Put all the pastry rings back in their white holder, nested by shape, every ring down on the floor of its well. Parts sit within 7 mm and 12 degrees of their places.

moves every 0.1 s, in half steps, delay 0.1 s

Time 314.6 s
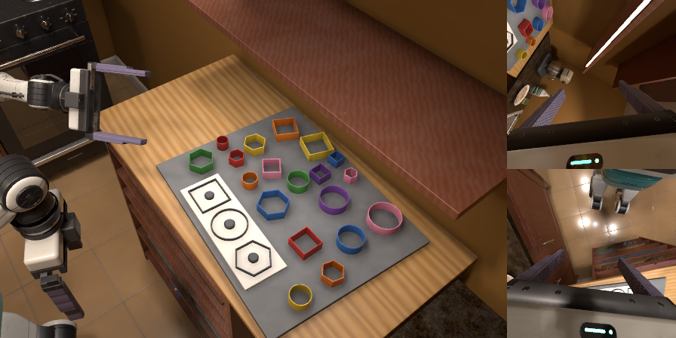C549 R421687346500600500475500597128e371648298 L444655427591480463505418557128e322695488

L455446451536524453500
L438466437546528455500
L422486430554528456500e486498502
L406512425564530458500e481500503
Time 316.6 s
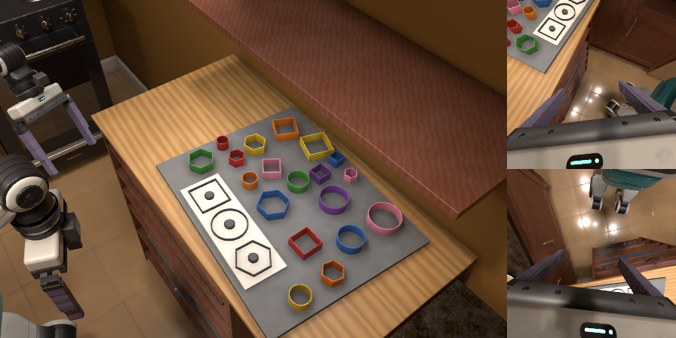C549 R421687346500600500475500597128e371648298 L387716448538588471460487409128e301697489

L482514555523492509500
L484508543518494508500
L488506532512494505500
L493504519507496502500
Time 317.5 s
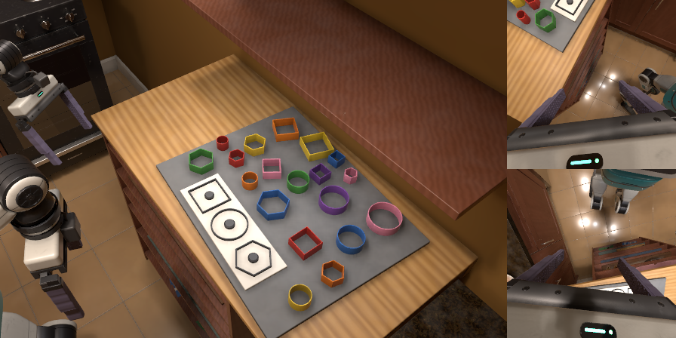C549 R421687346500600500475500597128e371648298 L383718459535593487466500406128e301698490

B518500483
B531499472
L506502500501500502500 B542498462
R503502497 B550498453
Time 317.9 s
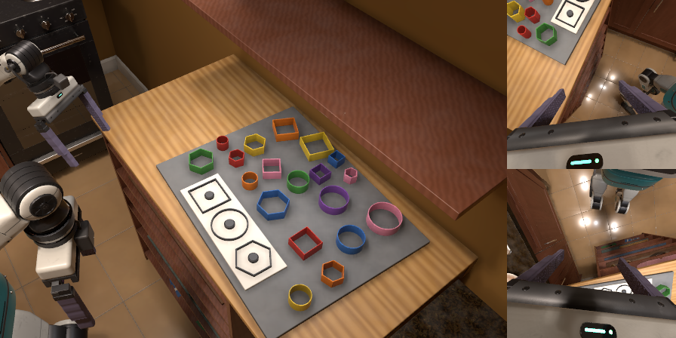C549 R432687340500600500483500599128e378648296 L403718456534593484458500409128e324698492

L503500497 B557498447
B561497443
B563496441
L502500499 B562496441
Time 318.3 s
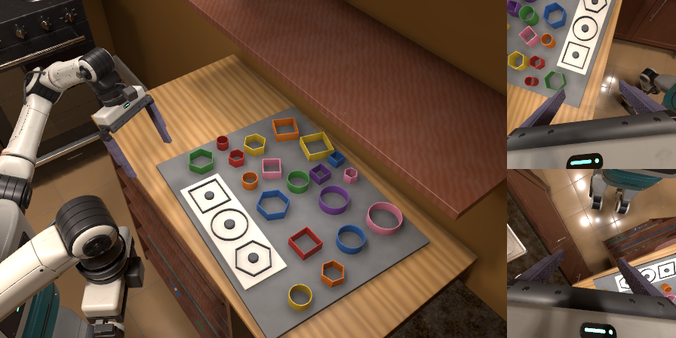C549 R455687323500600500500500600128e394648289 L446718443530593479443500418128e374697493

B560497443
B554497448
B547498456
B538499464
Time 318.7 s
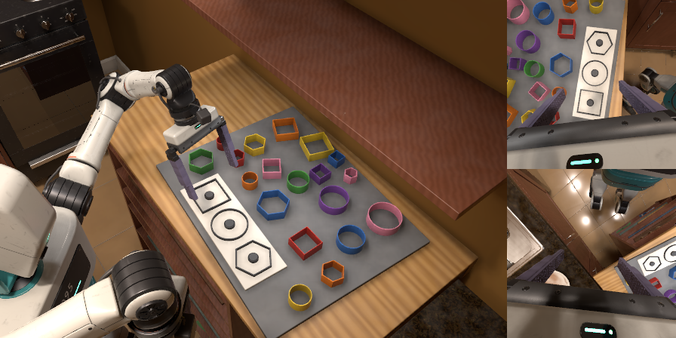C549 R472687305500600500516500599128e406648281 L483719424526593475431500428128e420697485

B527499474
L497498503 B515499485
R497498503 L494498502
hold
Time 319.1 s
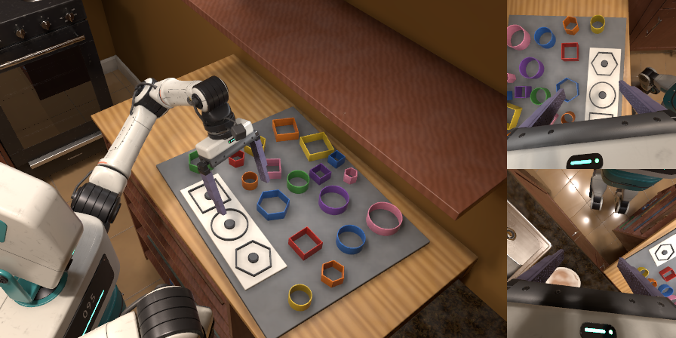C549 R477687298500600500522500598128e410648278 L494718416525593473427500432128e435697480

hold
hold
hold
hold
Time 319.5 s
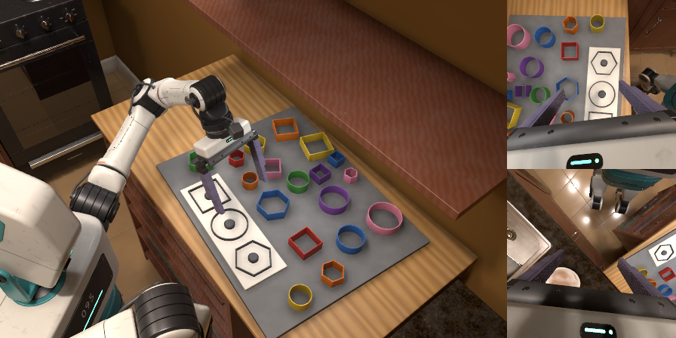C549 R477687299500600500521500598128e410648278 L494718417525593473427500432128e434697481

L496514520500498500460
L491530542500494500460e489554518
L485542566500490500460
L481546582500488500460
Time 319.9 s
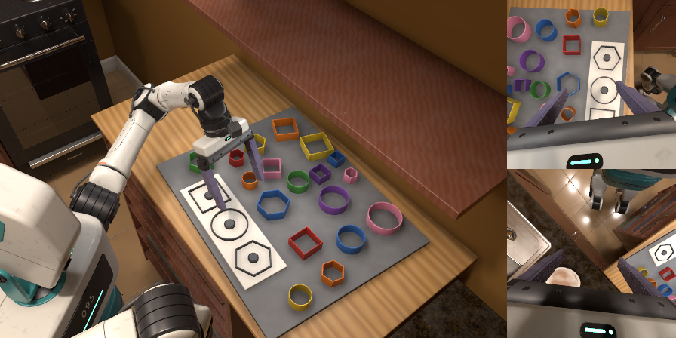C549 R477687299500600500521500598128e410648278 L492724425526593474430500428094e431708484

L479542589500488500460
L479538592501488502460
L479532592501488502460e455556509
L479524592501488502474e457542505
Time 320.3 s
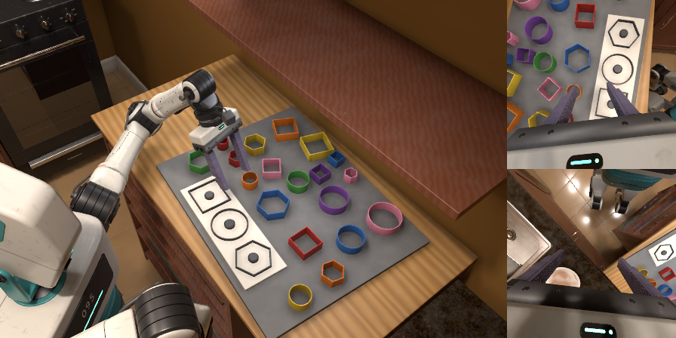C549 R477687299500600500521500598128e410648278 L488732443529593476436500423061e425721487

L481518588503488500500e454526505
L484514582502488499500e449512505
L481510585501488502500e453502504
L479506589501488502500e454496502
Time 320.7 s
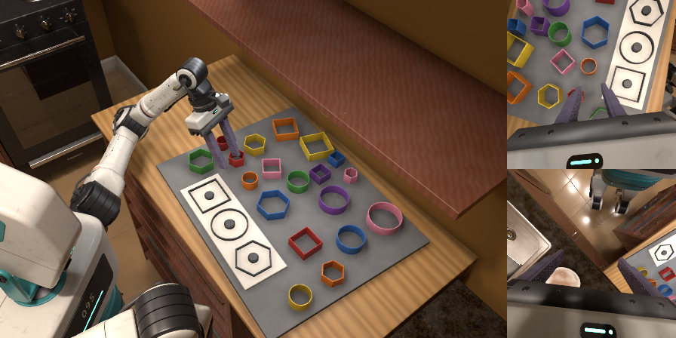C549 R477687299500600500521500598128e410648278 L484736462531593478443500418045e414728488

L481504588500486500500e459496501
L482502584502488499500e466492500
L483506570503490500500e470494499
L488514553501492502500e473490499
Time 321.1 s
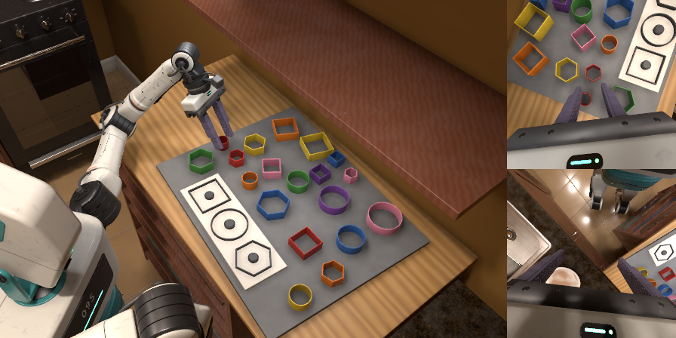C549 R477687299500600500521500598128e410648278 L479737483533593482452500412045e403726488

L494512529
L498504510502498499500
L501500502
hold
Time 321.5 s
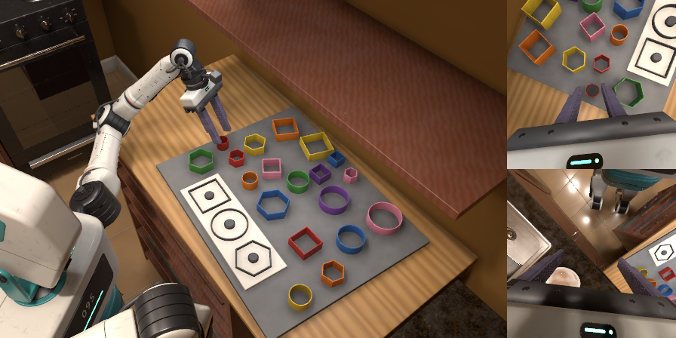C549 R477687299500600500521500598128e410648278 L478738487533593483454500411045e400726488

hold
L502520499e483494499
L500544497500500500487e462492496
L499542498e461490494
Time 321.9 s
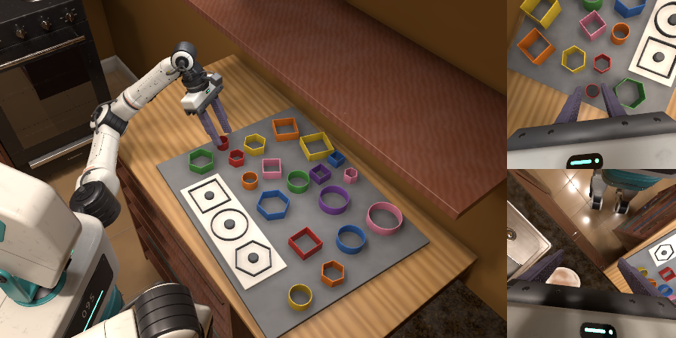C549 R477687299500600500521500598128e410648278 L478743487533593483454500411045e396725488

L500520500e476488497
L500506500
hold
hold
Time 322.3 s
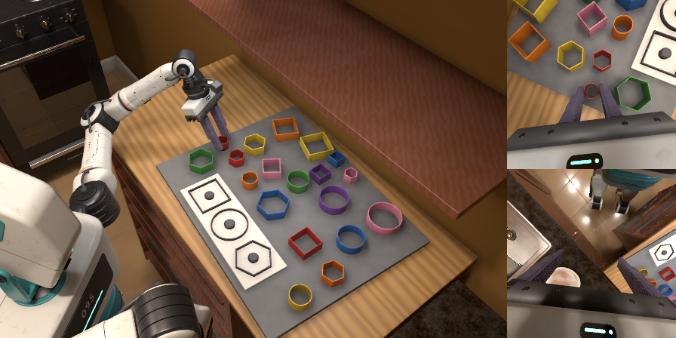C549 R477687298500600500522500598128e410648278 L478746487533593483454500411035e393723487

hold
hold
L500476500e504486502
L500450497e515470505
Re501502502 L501440483e518464503
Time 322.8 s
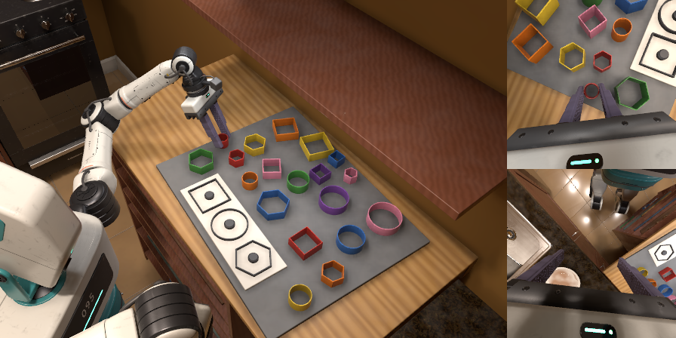C549 R477687299500600500521500598128e410648278 L478740487533593483454500411035e394720488

L504444468e514464501
L507466444e502464499
L509488421e499476498
L508498408
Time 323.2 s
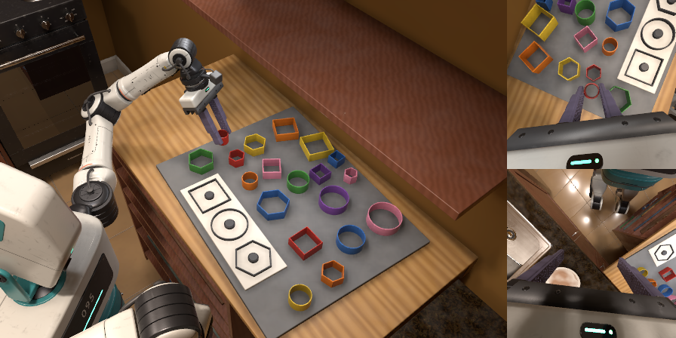C549 R477687299500600500521500598128e410648278 L479733477533593483454500411035e396714488

L510500404
L511502403
L510502404
L509500403
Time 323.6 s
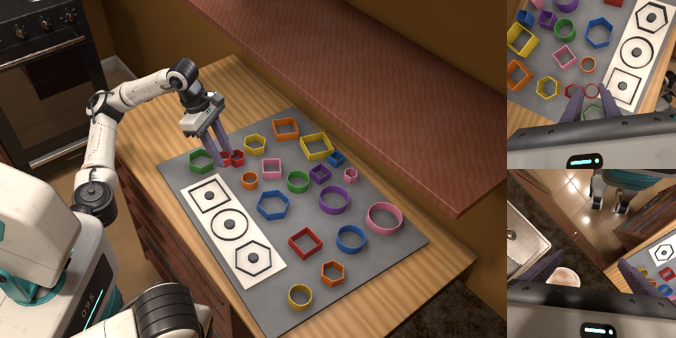C549 R477687299500600500521500598128e410648278 L481733456533593484454501411035e400713488

L510498401
L511500403
L510500404
L510500407
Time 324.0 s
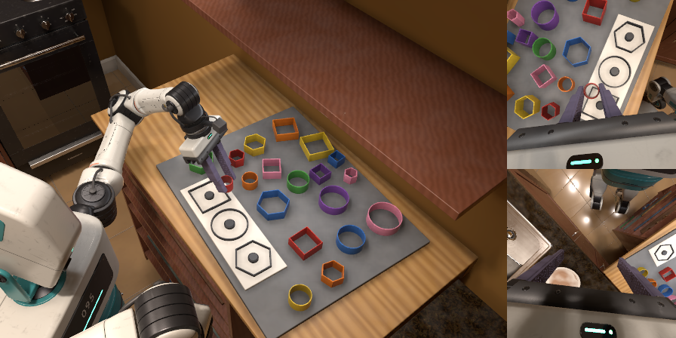C549 R477687299500600500521500598128e410648278 L484733432533593484454501411035e419714488

L511500414
L508504433498500501500
L505506451
L502504475
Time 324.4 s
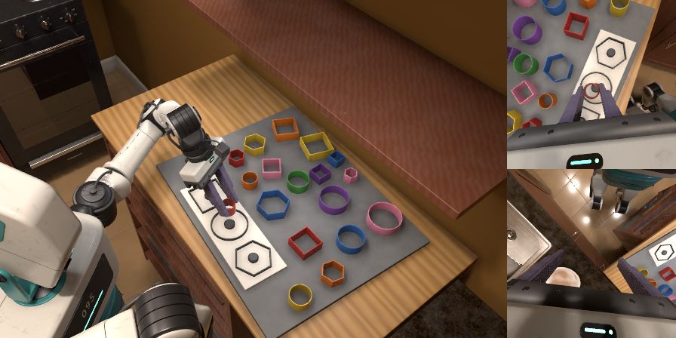C549 R477687299500600500521500598128e410648278 L485733416533593483454500411035e439717482

hold
hold
hold
hold
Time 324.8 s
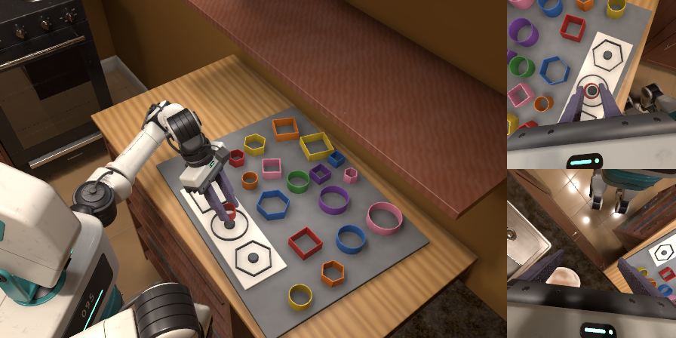C549 R477687299500600500521500598128e410648278 L485734415533593483454500411035e440717482

L500510500
L500518500
L498524501
L500528500
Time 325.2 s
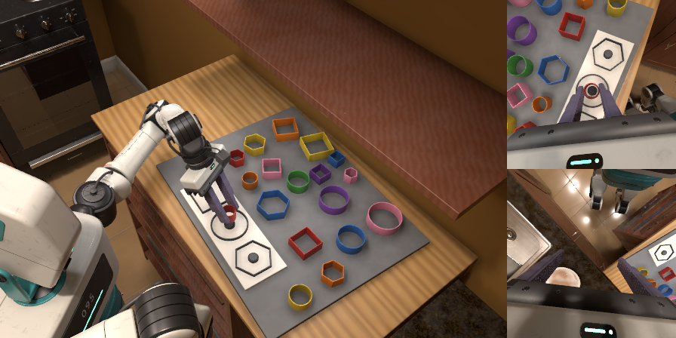C549 R477687299500600500521500598128e410648278 L485736415533593483454500411035e438717482

L500534500
L500534500500500500508
L500522500
L500510500
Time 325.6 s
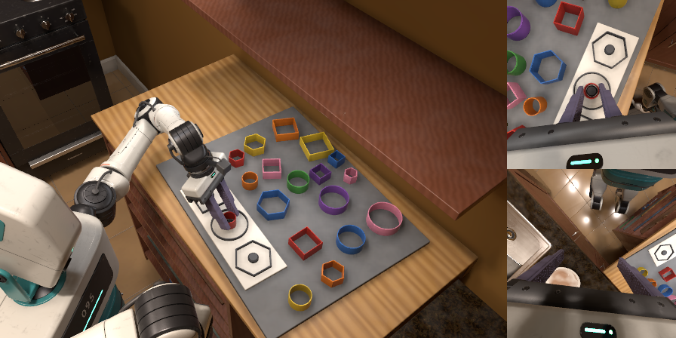C549 R477687299500600500521500598128e410648278 L485744415533593483454500411035e431716485

hold
hold
hold
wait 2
L500472500
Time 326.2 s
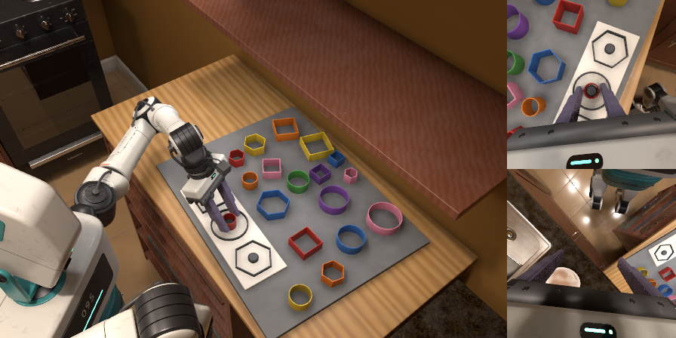C549 R477687299500600500521500598128e410648278 L485744415533593483454500411043e431716485

L501450504500500500511
L510462523500496500500
L519484550500492500500
L528496579500486500500
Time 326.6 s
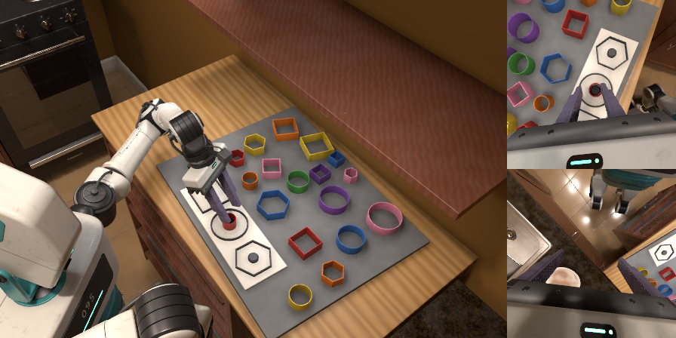C549 R477687298500600500521500598128e410648278 L487736421533593484457500410053e432716485

L535500596500482500500
L538500602500482500500e445488513
L535502599502484499500e460496508
L529508580502486499500
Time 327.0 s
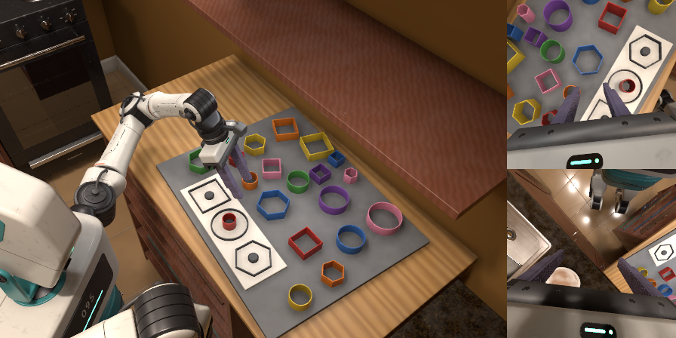C549 R477687299500600500521500598128e410648278 L494736440534593487467499406054e422714487

L520514557502490499500
L510510531502494499500
hold
hold
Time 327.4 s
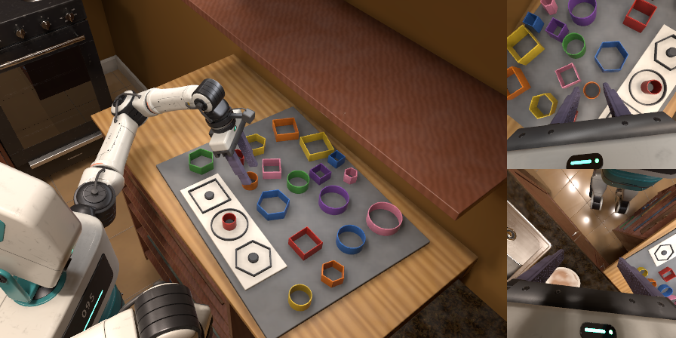C549 R477687299500600500521500598128e410648278 L498738451536593490473500404054e416713488

hold
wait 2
L500500497
hold
hold
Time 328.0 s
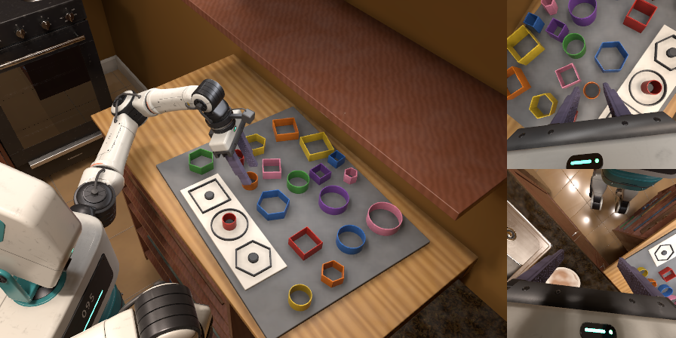C549 R477687299500600500521500598128e410648278 L498738450536593490473500404054e417713488

hold
L500526500
L500550503500500500486
L500538503
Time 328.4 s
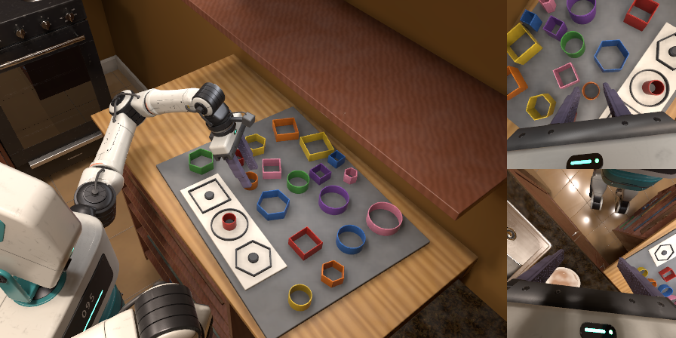C549 R477687299500600500521500598128e410648278 L498742450536593490473500404054e415713488

L500514500
L500504500
hold
hold
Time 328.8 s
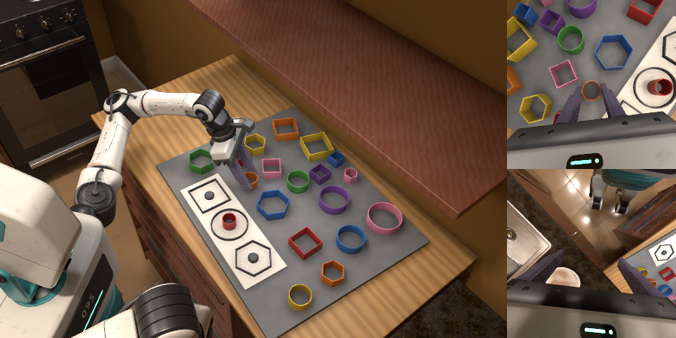C549 R477687299500600500521500598128e410648278 L498746450536593490473500404044e412712488

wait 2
L500476500
L499452498
L497440487
L491442471
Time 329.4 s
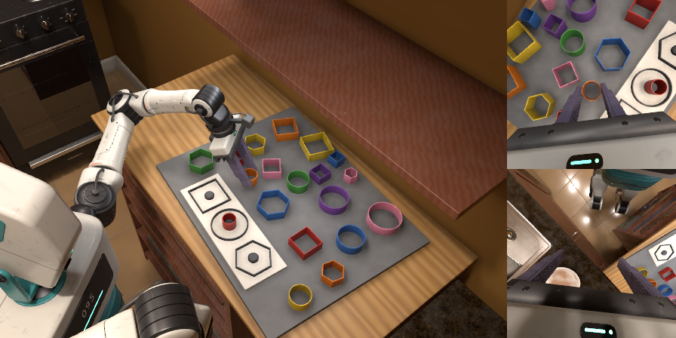C549 R477687299500600500521500598128e410648278 L498739450536593490473500404044e417713488

L481464448
L473488428
L469498418
L469500415
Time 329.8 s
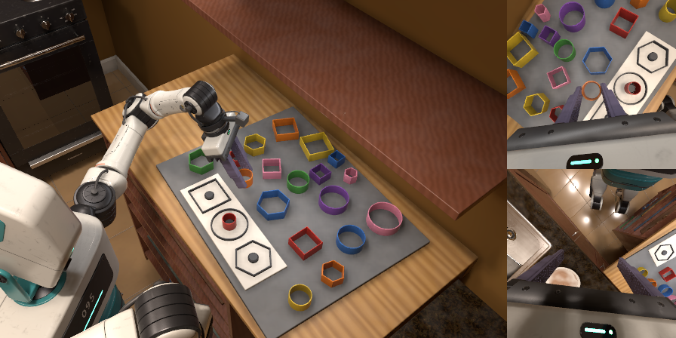C549 R477687299500600500521500598128e410648278 L493732437536593491474501404044e428715486

L471502417
L472502421e567504471
L478504437e551500477
L483506456e531494484
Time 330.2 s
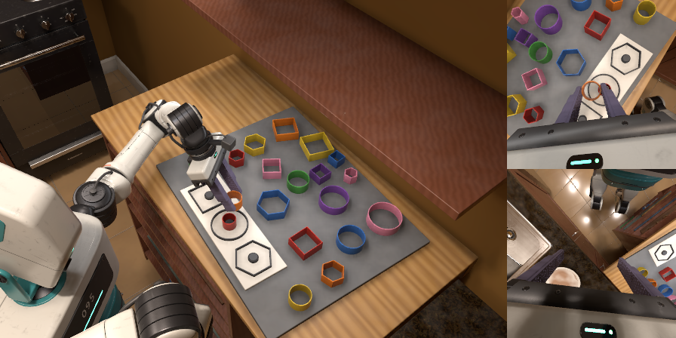C549 R477687299500600500521500598128e410648278 L487733420536593491473501404044e442717481

L492506478
hold
L500500500
hold
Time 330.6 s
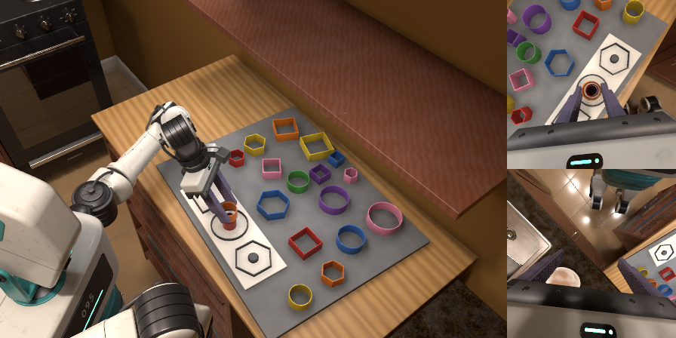C549 R477687299500600500521500598128e410648278 L485734416536593490473500404044e444716480

hold
hold
L500510500
L500518500
L500524500
